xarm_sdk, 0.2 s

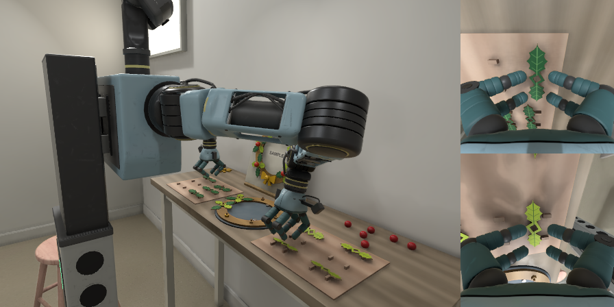R 324 -272 18, -24 0 -97, -97 -4 24, 25, tips 19 -21 109, 19 21 109, -19 21 109, -19 -21 109. L 438 298 18, 0 0 -100, 100 0 0, 27, tips 19 22 109, 19 -21 109, -19 -22 109, -19 22 109. Base. Camera -178 -749 397, 56 80 -22, 82 -57 1
right.set_servo_cartesian([324.1, -271.8, 17.7, 165.9, 0.5, -88.0])
right.set_gripper_position(193)
right.move_thumb(18.6, -20.9, 109.3)
right.move_index(18.6, 20.7, 109.3)
right.move_middle(-18.6, 20.9, 108.9)
right.move_ring(-18.6, -21.0, 109.0)
left.set_servo_cartesian([438.5, 297.8, 17.9, 180.0, 0.0, 89.9])
left.set_gripper_position(204)
left.move_thumb(18.6, 21.7, 109.1)
left.move_index(18.6, -21.3, 108.9)
left.move_middle(-18.6, -21.6, 109.2)
left.move_ring(-18.6, 21.5, 108.9)
base.move(0.0, 0.0, 0.0)

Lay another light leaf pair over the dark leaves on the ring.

right.set_gripper_position(192)
right.move_thumb(18.6, -20.6, 108.9)
right.move_index(18.6, 20.6, 109.4)
right.move_middle(-18.6, 21.2, 109.0)
right.move_ring(-18.6, -20.5, 109.4)
left.set_servo_cartesian([437.2, 298.3, 5.4, 180.0, 0.0, 89.7])
left.move_thumb(18.6, 21.6, 109.4)
left.move_index(18.6, -21.5, 108.7)
left.move_middle(-18.6, -21.3, 109.1)
left.move_ring(-18.6, 21.8, 109.0)
base.move(0.0, 0.1, 0.0)
